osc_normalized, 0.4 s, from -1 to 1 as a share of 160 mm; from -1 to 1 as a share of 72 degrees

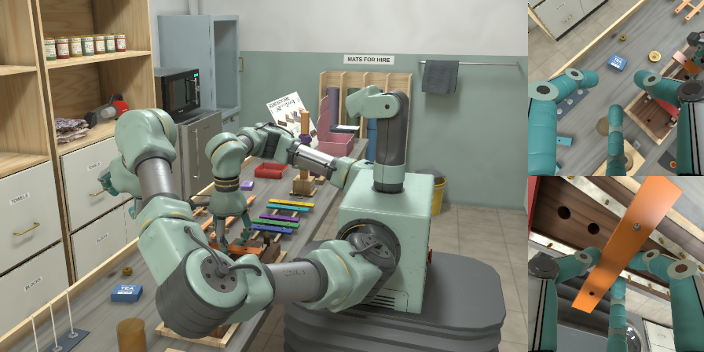R 396 -5 119, -1 -1 -100, 2 -100 1, 30, tips 0 -27 147, 17 13 145, -17 13 145. L 492 250 326, 53 -53 -67, -38 -85 37, 43, tips 0 30 147, 26 -15 146, -25 -15 147. Base. Camera -67 1060 665, 31 -90 -30, -94 -33 -1

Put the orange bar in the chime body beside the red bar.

[-0.007, 0.309, -0.163, 0.000, 0.000, 0.000, 0.78, 0.000, 0.000, 0.000, 0.000, 0.000, 0.000, 0.000, 0.000, 0.000, 0.000, 0.002, 0.000, 0.000, 0.000, 0.000, 0.38, 0.000, 0.000, 0.000, 0.000, 0.000, 0.000, 0.000, 0.000, 0.000, 0.000, 0.000, 0.000]
